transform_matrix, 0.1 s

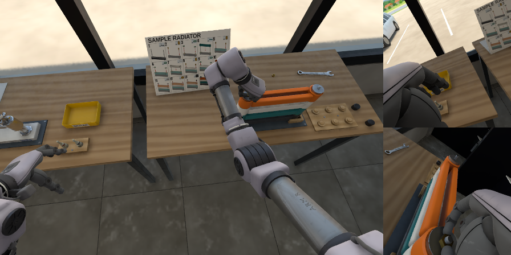R 579 -377 240, 1 -1 -100, -39 -92 1, 6, tips 13 31 108, 22 59 110, 5 45 62, -12 43 56, -28 40 51. L 450 311 336, 0 -20 -98, -100 0 0, 96, tips 15 12 123, 26 -105 124, 5 -106 125, -16 -106 122, -40 -102 103. Base. Head -17 64. Camera 219 -18 874, 42 -13 -90, -30 -96 0
right matrix: 0.923 -0.385 0.011 0.579 -0.385 -0.923 -0.012 -0.377 0.015 0.006 -1.000 0.240; gripper: 0.006; thumb: 0.013 0.031 0.108; index: 0.022 0.059 0.110; middle: 0.005 0.045 0.062; ring: -0.012 0.043 0.056; little: -0.028 0.040 0.051
left matrix: 0.001 -1.000 0.002 0.450 -0.980 -0.002 -0.197 0.311 0.197 -0.002 -0.980 0.336; gripper: 0.096; thumb: 0.015 0.012 0.123; index: 0.026 -0.105 0.124; middle: 0.005 -0.106 0.125; ring: -0.016 -0.106 0.122; little: -0.040 -0.102 0.103
base: 0.000 0.000 0.000
head: -0.300 1.120

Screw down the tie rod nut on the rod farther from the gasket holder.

right matrix: 0.990 -0.142 0.006 0.579 -0.142 -0.990 -0.009 -0.378 0.007 0.008 -1.000 0.239; gripper: 0.007; thumb: 0.014 0.030 0.108; index: 0.022 0.060 0.110; ring: -0.012 0.043 0.055; little: -0.027 0.040 0.051
left matrix: 0.001 -1.000 0.002 0.450 -0.980 -0.001 -0.197 0.311 0.197 -0.001 -0.980 0.336
head: -0.298 1.120
